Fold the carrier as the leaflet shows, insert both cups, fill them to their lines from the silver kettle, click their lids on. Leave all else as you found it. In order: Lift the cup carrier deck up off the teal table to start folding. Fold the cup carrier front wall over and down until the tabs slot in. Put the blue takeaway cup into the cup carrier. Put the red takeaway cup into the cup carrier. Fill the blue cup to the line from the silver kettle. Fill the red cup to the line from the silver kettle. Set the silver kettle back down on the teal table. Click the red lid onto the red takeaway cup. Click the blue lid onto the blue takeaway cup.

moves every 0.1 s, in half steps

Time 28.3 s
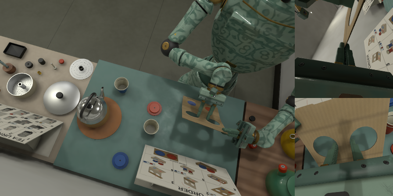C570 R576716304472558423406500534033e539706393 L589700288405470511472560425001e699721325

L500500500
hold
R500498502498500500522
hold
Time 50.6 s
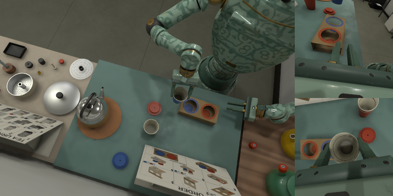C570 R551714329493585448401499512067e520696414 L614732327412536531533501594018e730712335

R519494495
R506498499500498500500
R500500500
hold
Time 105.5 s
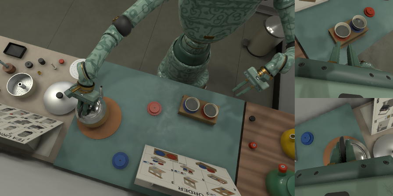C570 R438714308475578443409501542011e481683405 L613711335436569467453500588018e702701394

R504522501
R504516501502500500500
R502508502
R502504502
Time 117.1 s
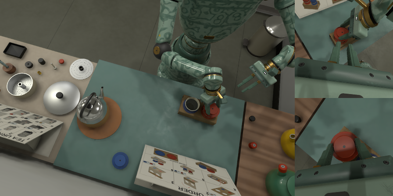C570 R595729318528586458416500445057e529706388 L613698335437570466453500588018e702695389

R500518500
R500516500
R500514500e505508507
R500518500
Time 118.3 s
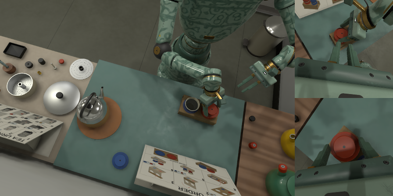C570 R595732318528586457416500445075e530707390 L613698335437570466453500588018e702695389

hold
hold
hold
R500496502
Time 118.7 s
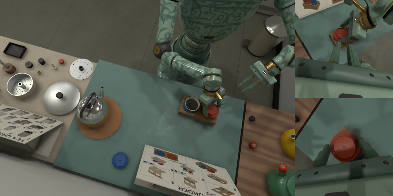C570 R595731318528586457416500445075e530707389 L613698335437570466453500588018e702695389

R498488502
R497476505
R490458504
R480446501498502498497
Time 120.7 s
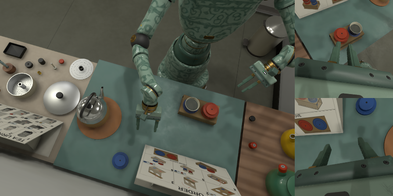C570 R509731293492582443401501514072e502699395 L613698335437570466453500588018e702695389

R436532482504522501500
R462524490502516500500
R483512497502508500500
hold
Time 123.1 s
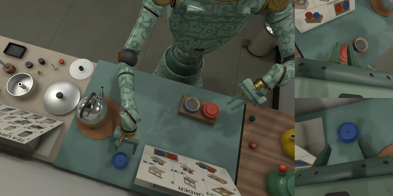C570 R485735268487583446403500523072e488697371 L597698313437570466452500588018e686695368

B518487501
B516489501
B513492500
B509494500
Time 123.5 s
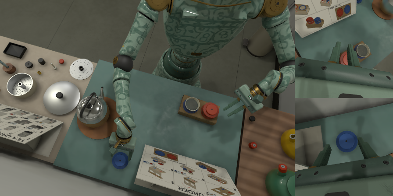C570 R481735262487583446403500523072e483697364 L593698307437570466452500588018e681695362

B504497500
hold
hold
hold
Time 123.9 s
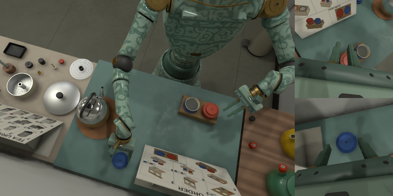C570 R481735261487583446403500523072e482697363 L592698307437570466452500588018e680695361

hold
hold
hold
R500508498
R497520496
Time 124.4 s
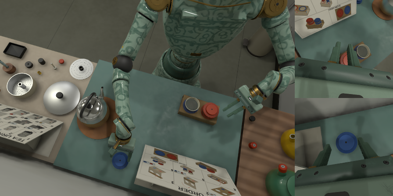C570 R481736261487583446403500523072e482697363 L592698307437570466452500588018e680695361

R495536493
R494548489
R496548488
R496540490
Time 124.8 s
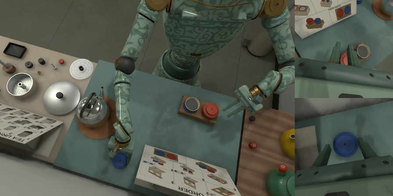C570 R480744259487583446403500523072e485697361 L592698307437570466452500588018e680695361

R499532494
R497522496498502500497
R498514498498500500496
R500508500500500500500
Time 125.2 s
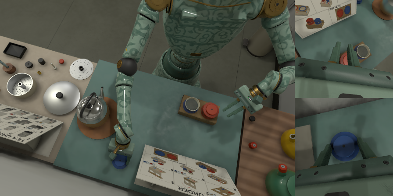C570 R479751258487583445403500523068e487697360 L592698307437570466452500588018e680695361

R500502502500500500497
hold
hold
R500502502502500500497
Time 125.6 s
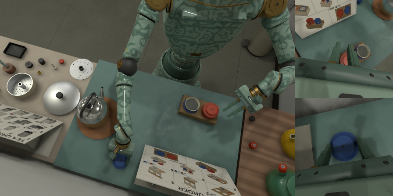C570 R479751258487583445403500523065e487697360 L592698307437570466452500588018e680695361

hold
R500502500500500500497
hold
R500502502500500500497
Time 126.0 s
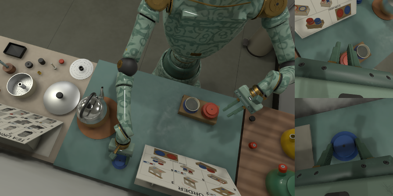C570 R479751258487583445403500523058e488697360 L592698307437570466452500588018e680695361

hold
hold
hold
R500494502
R503484504
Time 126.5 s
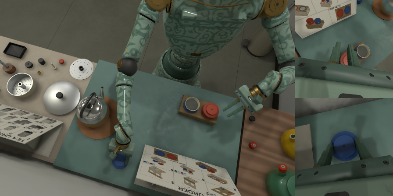C570 R479751258487583446403500523057e487697360 L592698307437570466452500588018e680695361

R511472518500494500500
R522466537500486500500
R534470561500476500500
R548476581500468500500
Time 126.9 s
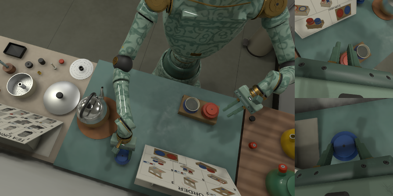C570 R483745263490583444401500517057e480701368 L592698307437570466452500588018e680695361

R555480590500464500500
R560480592502464500500
R562482591502464500500
R566482591502462498500e461502557
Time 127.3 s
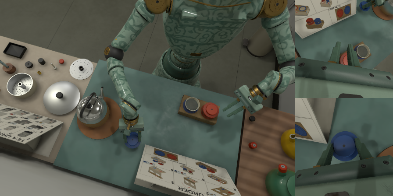C570 R496740284506583444401499488057e469704383 L592698307437570466452500588018e680695361

R568480590502462498500e466500550
R569480588500462500500e469494544
R573480585500464500500e473490535
R574478583502464500500e480488526
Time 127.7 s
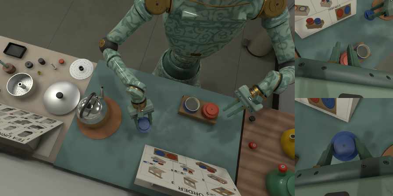C570 R509737300519582447406499465057e463703392 L592698307437570466452500588018e680695361

R578476582502462500500e485490517
R580476580502462500500e491494510
R583476575502462500500
R587474571502462500500
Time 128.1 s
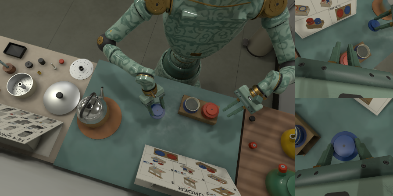C570 R528731319534583455421499439057e461702395 L592698307437570466452500588018e680695361

R590472564502464498500
R593470558500464498500e529514465
R595468547500464500500e543518452
R591470536502466500500
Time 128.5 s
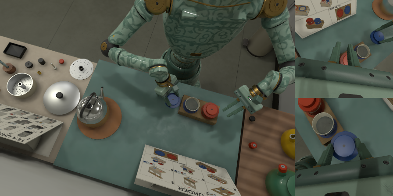C570 R547725331544583466439499420057e467705387 L592698307437570466452500588018e680695361

R570476521502474500500
R544486511500484500500
R521492507500492498500
hold
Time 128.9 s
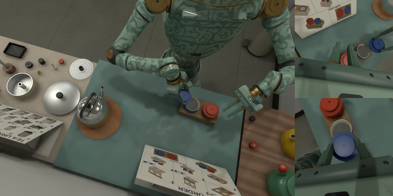C570 R558722334548583472451500413057e473705380 L592698307437570466452500588018e680695361

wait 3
R500500500
hold
R500500500
hold
hold
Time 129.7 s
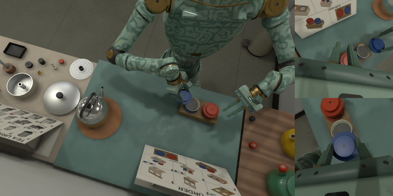C570 R558722334549583472451500413057e473705380 L592698307437570466452500588018e680695361

R508502497
R519506491
R538512484
R551514479
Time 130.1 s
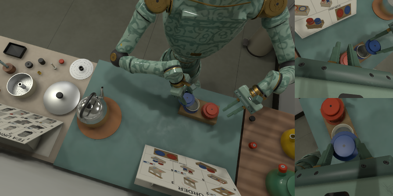C570 R564724331549583473451500413057e477707378 L592698307437570466452500588018e680695361

R551518479e553522479
R542520483e545522489
R525522490
R510524496
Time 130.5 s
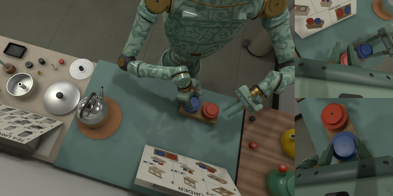C570 R571728328549583473451500413057e486711374 L592698307437570466452500588018e680695361

R502522500
R500520500
R500518500
R500516500
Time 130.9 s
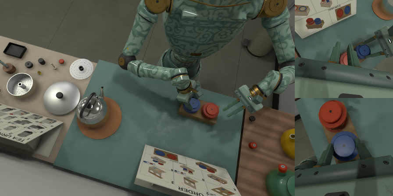C570 R572732327549582472451500413057e486713376 L592698307437570466452500588018e680695361

R500520500
R500520500
hold
hold
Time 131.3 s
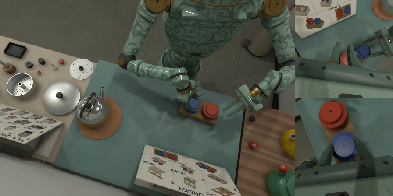C570 R572732327550582471451500413057e486713377 L592698307437570466452500588018e680695361

R500510500
R500500500503500504518
R500498500
hold
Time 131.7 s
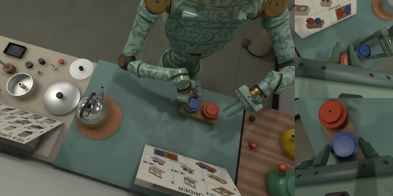C570 R572732327549583472451500413075e486713376 L592698307437570466452500588018e680695361

hold
hold
hold
R498496502
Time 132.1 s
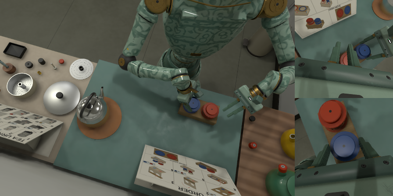C570 R572732327549583472451500413075e486712376 L592698307437570466452500588018e680695361

R498490502
R496482503
R494468503e498490488
R491454506e495482483
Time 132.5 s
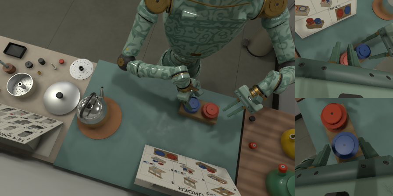C570 R571726328549583472451500413075e485711374 L592698307437570466452500588018e680695361

R487442508e488472478
R484436511
R480432513
R476434514
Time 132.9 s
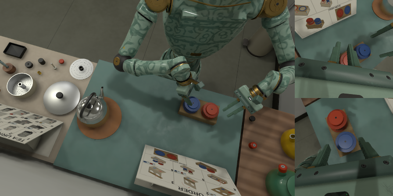C570 R567715330549583472451500413075e481704369 L592698307437570466452500588018e680695361

R480448511
R487466508
R495484505
hold
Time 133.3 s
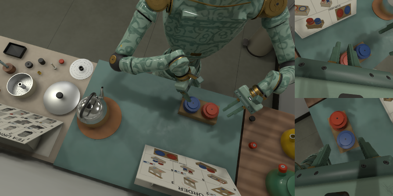C570 R564707332549583472451500413075e478697367 L592698307437570466452500588018e680695361

hold
hold
hold
hold
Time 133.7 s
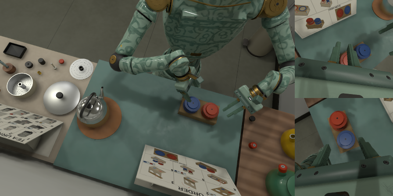C570 R564707332549583472451500413075e478697367 L592698307437570466452500588018e680695361

hold
hold
hold
hold
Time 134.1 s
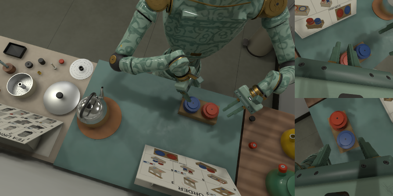C570 R564707331549583472451500413075e478697367 L592698307437570466452500588018e680695361

done
